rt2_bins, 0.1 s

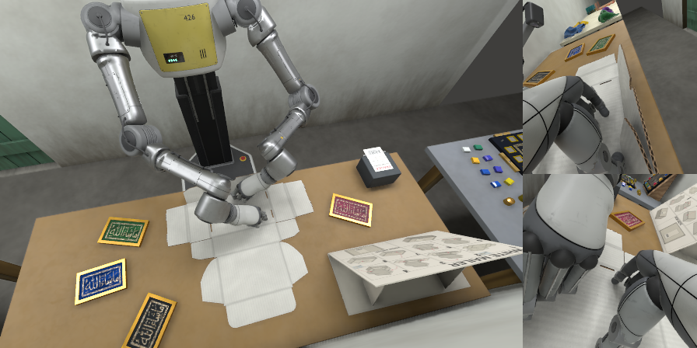R 666 104 15, -16 4 -99, 22 98 1, 71, tips 9 -10 133, 17 108 135, 7 47 80, -10 43 71. L 559 109 18, -17 -13 -98, -25 96 -9, 38, tips 13 -14 128, 16 -89 129, 6 -47 80, -11 -44 71. Base. Camera 1035 53 877, -53 14 -83, 25 97 0

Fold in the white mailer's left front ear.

0 128 128 128 128 128 128 115 128 128 128 128 128 128 128 128 128 128 128 128 137 136 135 128 119 125 159 128 128 128 128 128 128 128 128 128 128 128 128 128 128 128
